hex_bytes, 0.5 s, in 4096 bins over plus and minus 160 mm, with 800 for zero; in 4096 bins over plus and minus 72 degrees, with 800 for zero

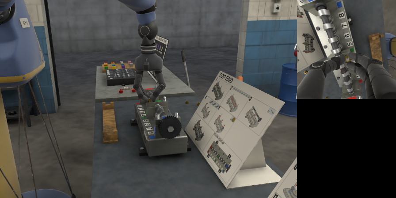R -1 334 1041, 1 100 1, -98 1 18, 5, tips 0 -15 176, 15 13 178, -15 12 177. Base. Camera 513, -1 31 95, 100 2 0

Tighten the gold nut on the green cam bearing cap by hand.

829814806809802DCDFFF800800800800800800800800800800800800
